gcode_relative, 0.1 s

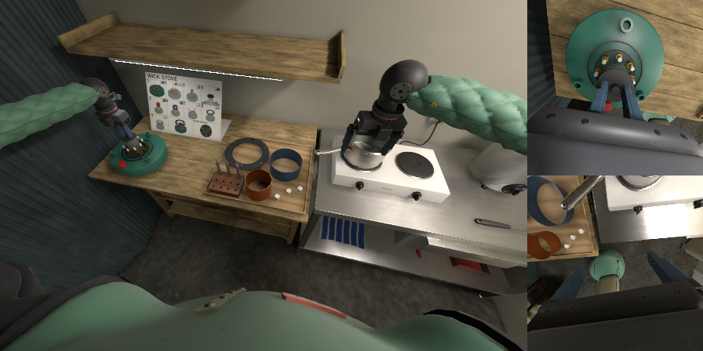R 586 -258 1125, 0 0 -100, 0 -100 0, 110. L 762 686 957, 0 0 -100, -14 -99 0, 26. Base. Camera 137 9 1556, 60 5 -80, 9 -100 0

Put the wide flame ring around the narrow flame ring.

T2 G91 G1 X-0.2 Y-1.0 Z7.3 A0.0 B0.0 C0.0 S29.5
